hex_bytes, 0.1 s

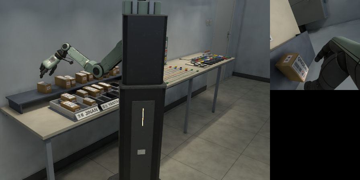R -663 529 1762, -49 83 28, -50 0 -87, 43, tips 19 14 148, 19 98 150, 8 53 90, -13 48 79. Base. Camera 666, 1 34 94, 100 -3 0

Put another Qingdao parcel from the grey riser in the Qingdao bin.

81E82D8667FC7F87F4A0F800800800800800800800800800800800800800800800
